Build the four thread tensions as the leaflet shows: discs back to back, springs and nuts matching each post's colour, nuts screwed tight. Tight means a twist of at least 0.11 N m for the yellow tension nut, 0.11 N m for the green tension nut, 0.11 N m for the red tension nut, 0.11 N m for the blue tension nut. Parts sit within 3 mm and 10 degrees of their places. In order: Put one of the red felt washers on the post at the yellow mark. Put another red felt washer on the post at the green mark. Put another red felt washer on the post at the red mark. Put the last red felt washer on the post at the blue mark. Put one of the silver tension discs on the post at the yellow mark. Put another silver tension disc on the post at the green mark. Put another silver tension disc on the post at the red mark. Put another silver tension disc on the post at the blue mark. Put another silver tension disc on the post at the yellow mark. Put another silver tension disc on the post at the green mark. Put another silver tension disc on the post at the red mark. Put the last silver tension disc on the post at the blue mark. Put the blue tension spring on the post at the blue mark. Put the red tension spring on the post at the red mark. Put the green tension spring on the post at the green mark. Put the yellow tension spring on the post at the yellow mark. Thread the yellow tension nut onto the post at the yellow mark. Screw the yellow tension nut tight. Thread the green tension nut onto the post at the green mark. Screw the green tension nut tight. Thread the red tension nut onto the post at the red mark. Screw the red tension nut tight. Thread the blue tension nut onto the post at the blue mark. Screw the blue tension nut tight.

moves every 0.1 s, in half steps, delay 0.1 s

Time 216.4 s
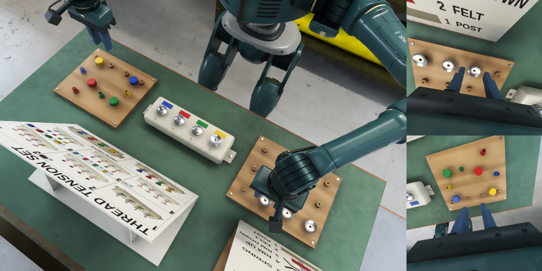C564 R429643390500600500414500552030e413590464 L539668290500600500414500552042e605599323

L500514500
hold
hold
L500500500500500500479
hold
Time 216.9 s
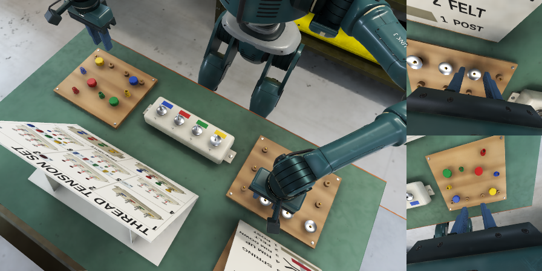C564 R429642390500600500414500552030e413590464 L539671290500600500414500552042e604600323

hold
hold
hold
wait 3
L498476501500500500490
L495450504
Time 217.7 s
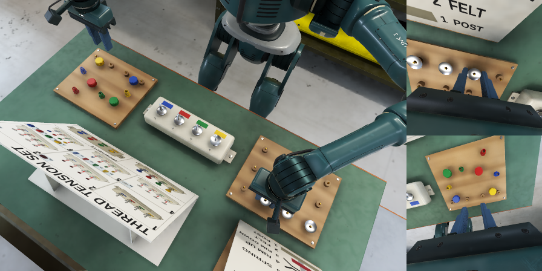C564 R429642390500600500414500552030e413590464 L539671290500600500414500552029e605600323

L482430516
L467426532
L450440550
L438462564
L430480573e454480495
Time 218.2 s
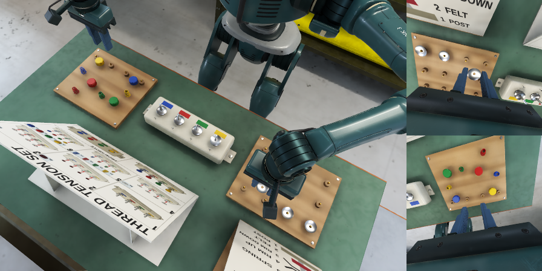C564 R429642390500600500414500552030e413590464 L533655296500600500414500552029e602594324

L426492575e446480495
L426498575e440482497
L425500576
L428500574
L428500574
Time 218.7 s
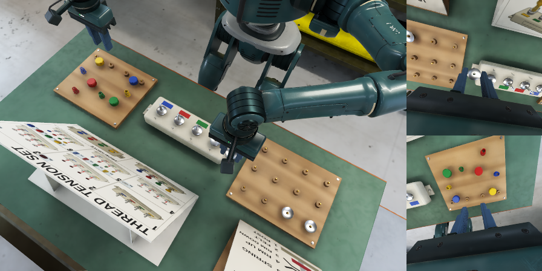C564 R429643390500600500414500552030e413590464 L514653316500600500414501552029e588589323

L428500574
L433502568
L448506554
L465510536
L482508519e479496506
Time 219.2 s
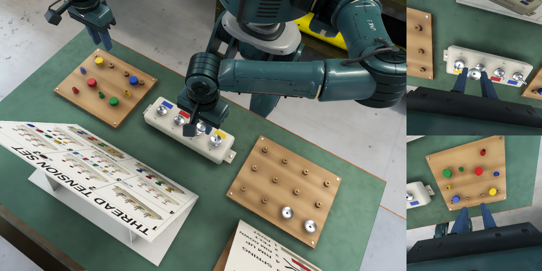C564 R429642390500600500414500552030e413590464 L497653334501600500414501552029e571589325

hold
hold
hold
L502504499
L502508499
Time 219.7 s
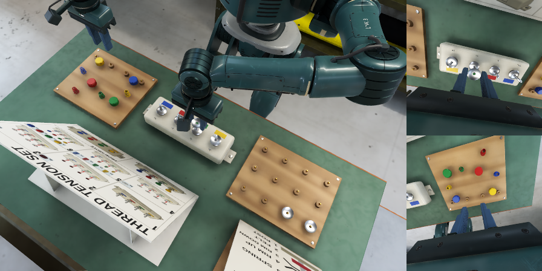C564 R429642390500600500414500551030e413590464 L494654336500600500414500552029e568588325

L500512500
L500512500
hold
hold
hold
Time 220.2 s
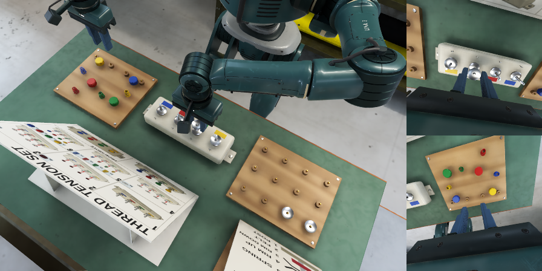C564 R429642390500600500414500552030e413590464 L494657336500600500414500552029e568589325

L500514500
L500528500
L500534500
L500530500
L500518500
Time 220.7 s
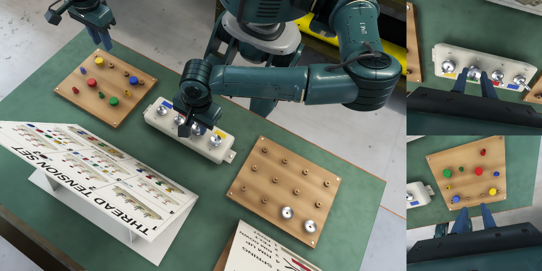C564 R429642390500600500414500552030e413590464 L494663336500600500414500552029e567593324

hold
hold
L500502500500500500513
hold
hold
hold
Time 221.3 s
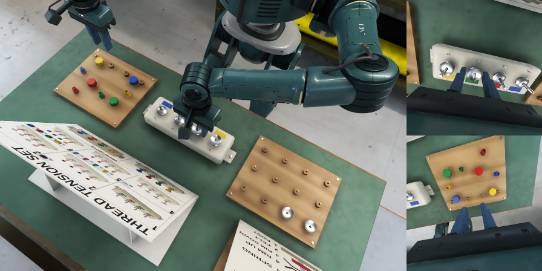C564 R429642390500600500414500552030e413590464 L494664336500600500414500552041e567593324

L500484500
L500460500
L514446485
L540450463
L563468440
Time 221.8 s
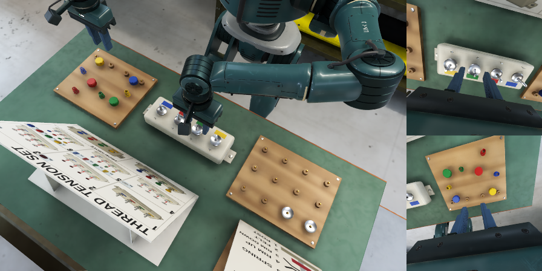C564 R429643390500600500414500552030e413590464 L496656334500600500414500552042e572589324

L576486431e580496493
L581498424e579500496
L581500424
L582502423
L582502423
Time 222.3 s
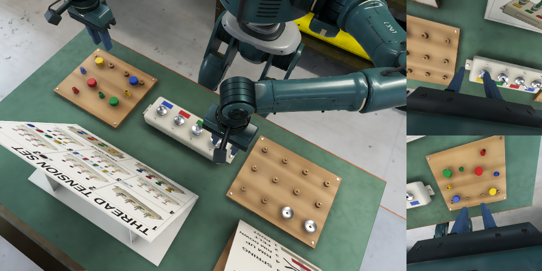C564 R429642390500600500414500552030e413590464 L514652317500600500414500552042e589589323

L582502423
L582502423
L582506423e550510510
L582512423e547506512
L576522428
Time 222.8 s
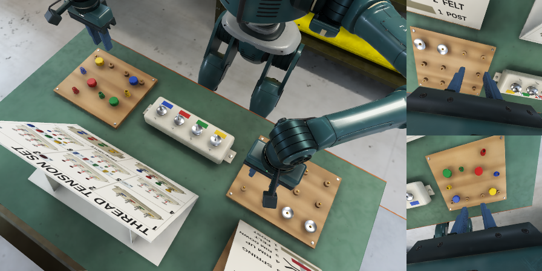C564 R429643390500600500414500552030e413590464 L536653297500600500414500552042e606593325

L571538434
L556550451
L533552470
L513538488
L503518498
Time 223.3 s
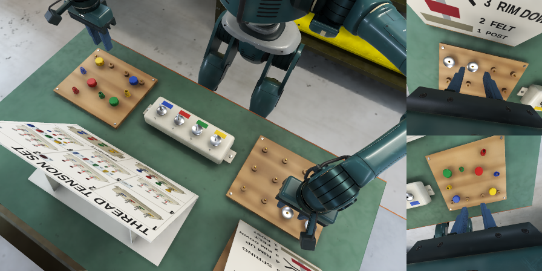C564 R429642390500600500414500552030e413590464 L552663282500600501414500552042e612599326

L500504500
hold
hold
L500512500
L501522502
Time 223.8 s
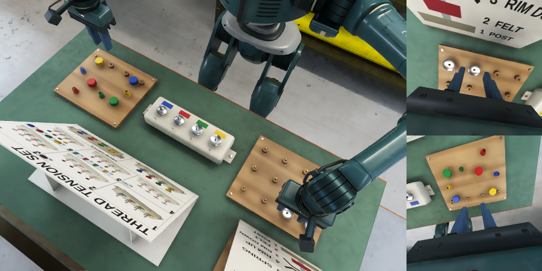C564 R429642390500600500414500552030e413590464 L552666281500600500414500552042e612600326

L501526502
L500522500
L500514500
hold
hold
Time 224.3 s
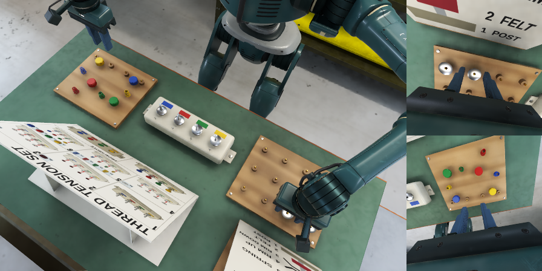C564 R429642390500600500414500552030e413590464 L552671282500600500414500552042e612602325

L500498500500500500479
hold
L500500500
hold
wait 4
L498474501
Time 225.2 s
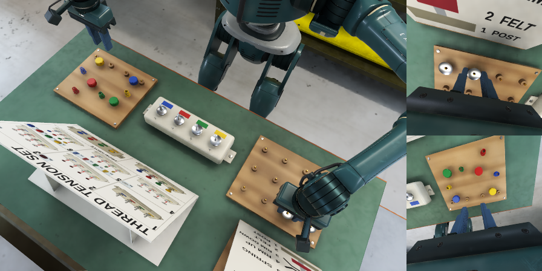C564 R429642390500600500414500552030e413590464 L552671282500600500414500552029e612602325

L495446504
L478426517
L458424534
L437440552e476466498
L425464566e462470493
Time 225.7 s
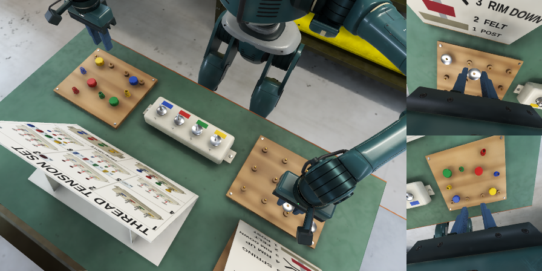C564 R429642390500600500414500552030e413590464 L546656287500600500414500552029e610595326

L417484572
L415494574
L414500575
L414500575
L415500574e434486495
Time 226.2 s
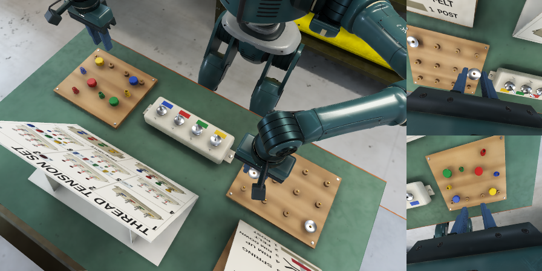C564 R429642390500600500414500552030e413590464 L524652306501600500414501552029e595591323

L415500574e426486498
L415498574e424486502
L415500574e419490506
L415498574
L415500574
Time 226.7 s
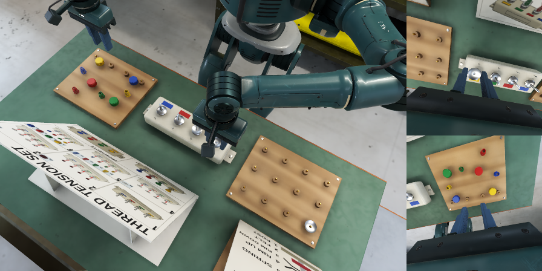C564 R429643390500600500414500552030e413590464 L504652324501600500414501552029e579588323

L417500572
L420500567
L438506554
L458512537
L479508518
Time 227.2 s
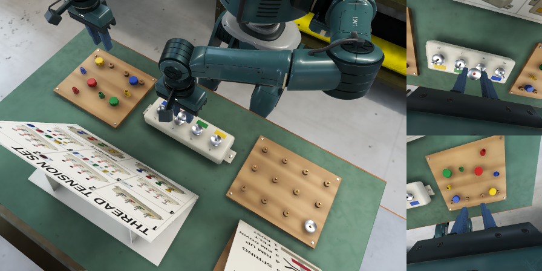C564 R429642390500600500414500552030e413590464 L484653341501600500414501552029e557589329

hold
hold
hold
hold
L500506500
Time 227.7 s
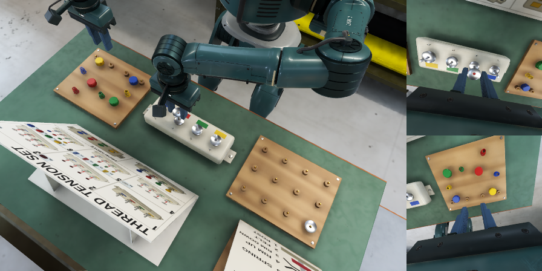C564 R429642390500600500414500551030e413590464 L481654344500600500414500552029e555589329

L500510500
L500512500
L500512500e498498501
hold
hold
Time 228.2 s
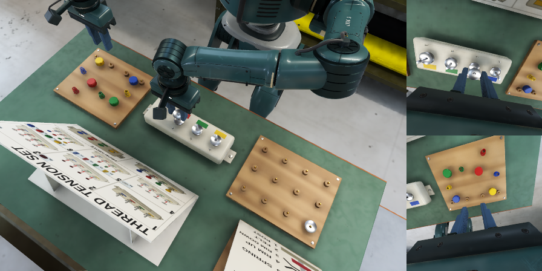C564 R429642390500600500414500552030e413590464 L481656344500600500414500552029e554590330

hold
L500514500
L500530500
L500536500
L500528500
L500516500
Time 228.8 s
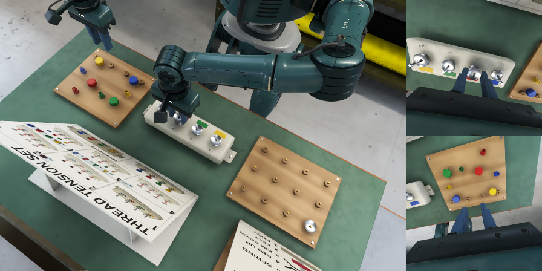C564 R429643390500600500414500552030e413590464 L481661344500600500414500552029e554592329

hold
hold
L500500500500500500513
hold
hold
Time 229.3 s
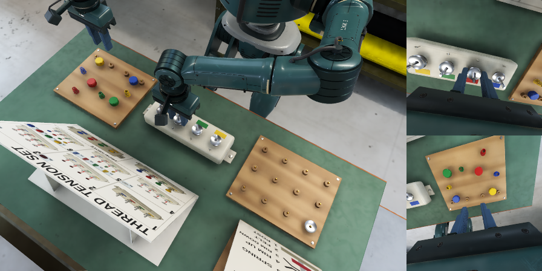C564 R429642390500600500414500552030e413590464 L481663344500600500414500552038e553593329

hold
L500496500
L500476500
L504454495
L526450478
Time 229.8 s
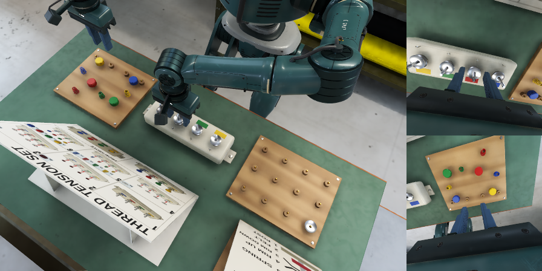C564 R429643390500600500414500552030e413590464 L481661344500600500414500552042e554592329

L550458457
L571476442500498500500
L580490433
L584500432e587498482
L582502433500498500500e586500488
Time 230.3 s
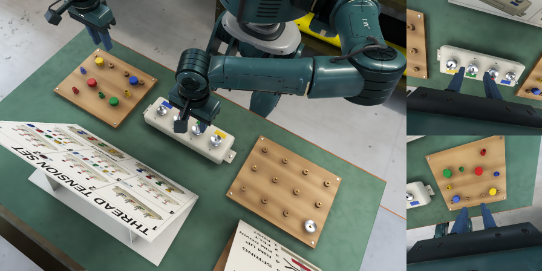C564 R429642390500600500414500551030e413590464 L495652332500600500414500551042e569589325

L583502430e584504492
L584502429
L583500430
L582500433
L581500432499498498500
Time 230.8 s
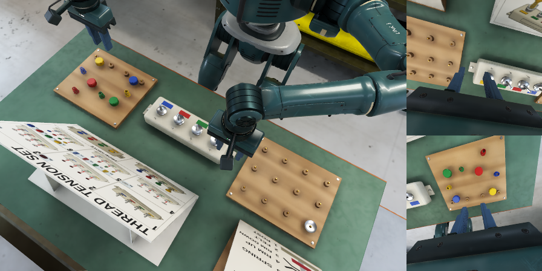C564 R429642390500600500414500552030e413590464 L519653312499600500414499550042e595591323

L584500429
L583500430500498500500e557506512
L584502432e552506513
L582502433499498498500e544508512
L584504432
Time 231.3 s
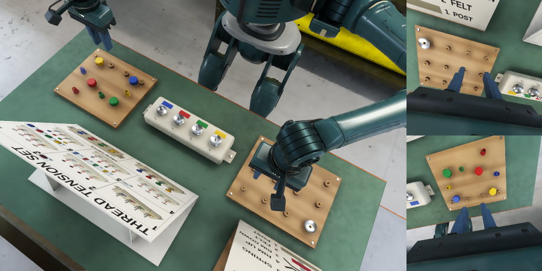C564 R429643390500600500414500552030e413590464 L538653296499600500413499549042e608593326

L583508430500498500500
L581516432500498500500
L574532439
L565546446
L542550466
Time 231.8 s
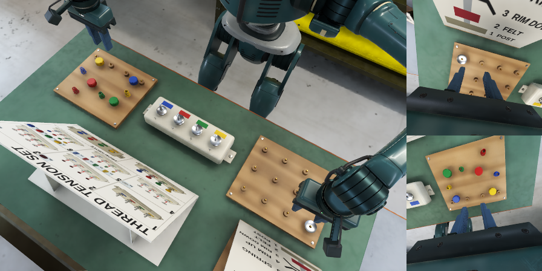C564 R429642390500600500414500552030e413590464 L561658277500600500412499548042e617599328

L521544482499498498500
L506526495
L500510500
hold
hold
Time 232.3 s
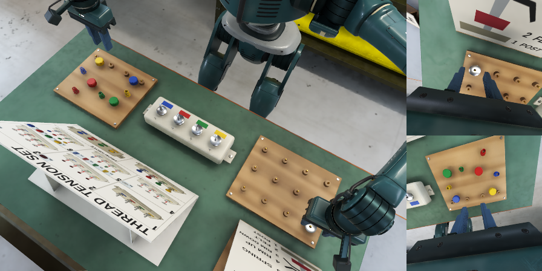C564 R429642390500600500414500552030e413590464 L566665273500600500412500547042e617601328

L498512501
L500522503
L500526503e496500498
L500522500
L500512500
L500506500
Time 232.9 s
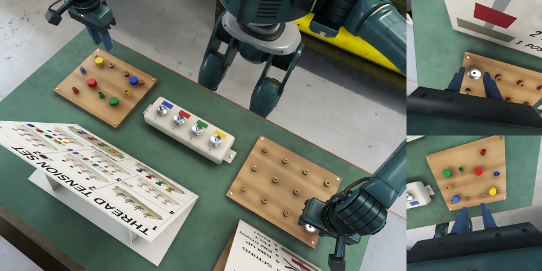C564 R429643390500600500414500552030e413590464 L565670273500600500412500547042e616602327

hold
L498500501500500500479
hold
L500498500
hold
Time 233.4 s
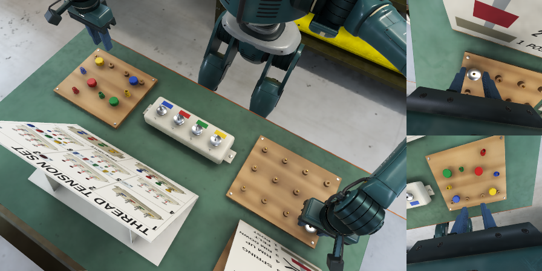C564 R429642390500600500414500552030e413590464 L565671274500600500412500547030e616602327

hold
hold
hold
L500500500500500500490
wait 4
L500476500
L495450504
L479428516
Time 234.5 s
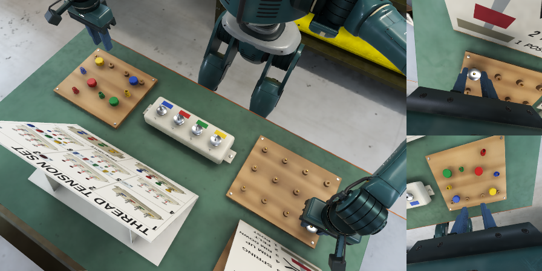C564 R429642390500600500414500552030e413590464 L565666274500600500412500547029e617600328

L460424530500502500500
L439438546
L426462558
L418482567
L416494568503502500500e466480491
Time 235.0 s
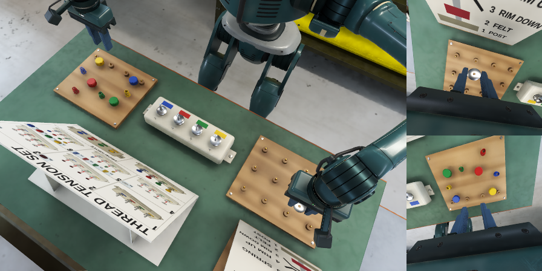C564 R429642390500600500414500552030e413590464 L549652286500600499412501548029e613595327

L416500568e456482488
L415500566
L413500568
L415498566500502500500
L416500568
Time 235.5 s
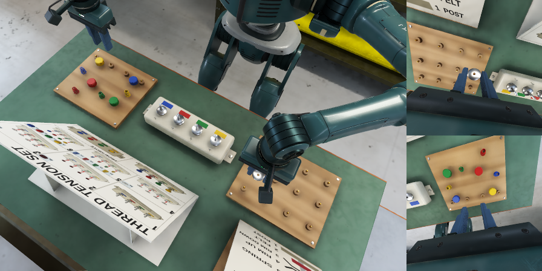C564 R429643390500600500414500552030e413590464 L527652304501600500413501549029e599592324

L414500569e431486494
L416500568501502502500e429484498
L415498566
L416500565
L415500566
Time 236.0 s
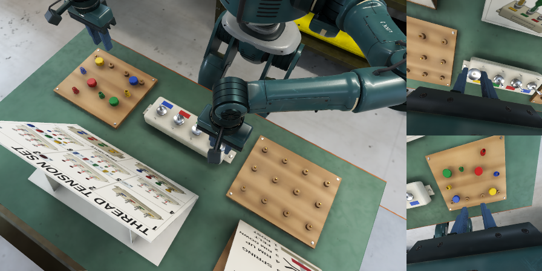C564 R429642390500600500414500552030e413590464 L507652321500600500413500550029e584589323

L416500568498502501500
L414500569
L415500566e416496525
L415500566501502502500e410496533
L418500564
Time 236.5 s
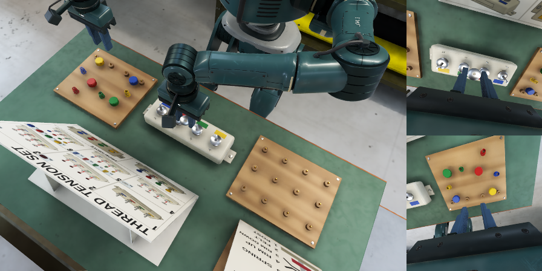C564 R429642390500600500414500552030e413590464 L482652340500600500414500551029e556588329

L424502562
L442506549
L458508534
L479508516
L494504505
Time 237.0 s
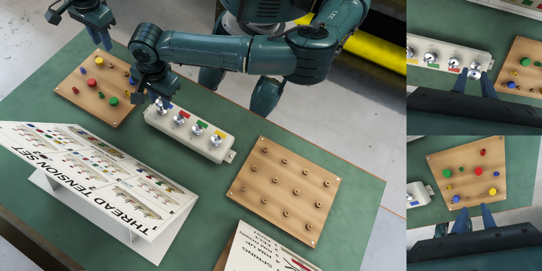C564 R429642390500600500414500552030e413590464 L469654352500600500414500552029e542590336

hold
hold
L500504500
L500510500
L500512500
L500510500
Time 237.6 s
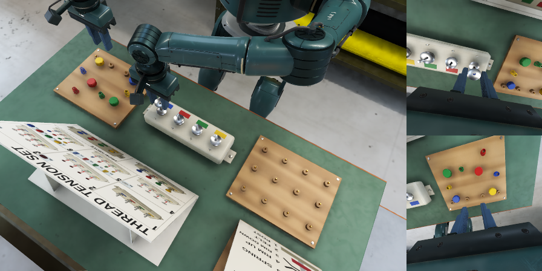C564 R429642390500600500414500552030e413590464 L469656352500600500414500552029e542591336

L500506500
hold
hold
L500514500
L500530500
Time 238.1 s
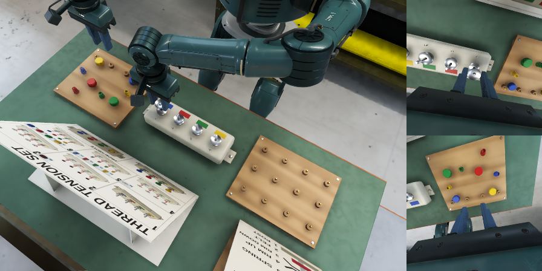C564 R429642390500600500414500552030e413590464 L469657352500600500414500552029e542592336

L500536500
L500530500
L500516500
hold
hold
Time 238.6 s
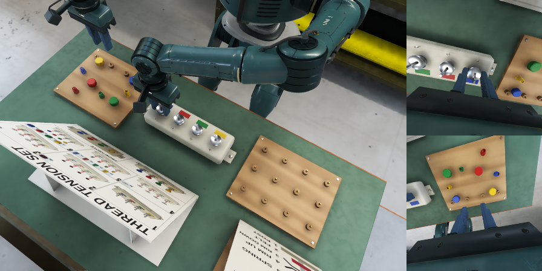C564 R429642390500600500414500552030e413590464 L469663351500600500414500552029e541595336

R478514501 L500500500500500500513
R454528502 L500496500
R430542503 L500476500
R415550504 L502450499
R414558505e498516507 L512426493
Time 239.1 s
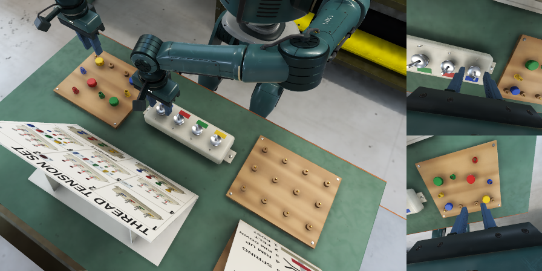C564 R418649390500600500414500552030e412593466 L469660352500600500414500552042e541594336

R421560504 L528420487
R444554502501500502500 L557446472e558462477
R468546501 L584478462e582476463
R489526498 L598498454e596490461
L602500453e601496464
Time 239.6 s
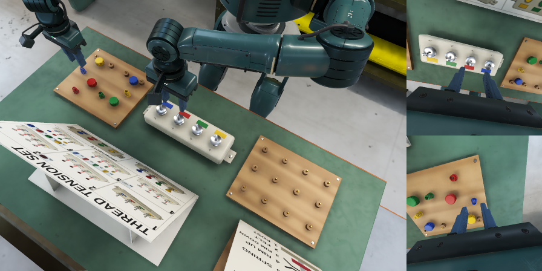C564 R403662391500600500414500552030e411597465 L482647345499600500414500552042e553585331

L601500454e601498472
L601500454e602500479
L601502454e602506486
L600502453e602508493
L600500453
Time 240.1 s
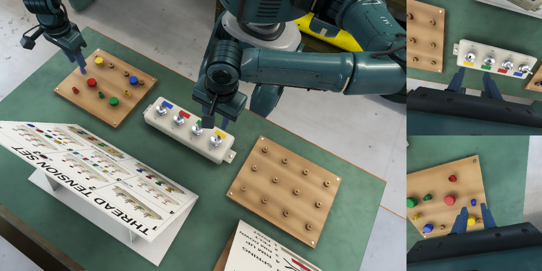C564 R403663391500600500414500552030e411597465 L509647333499600500414499552042e581585324

L601500454
L601500454
L598500454
L598500454e592514526
L599500456
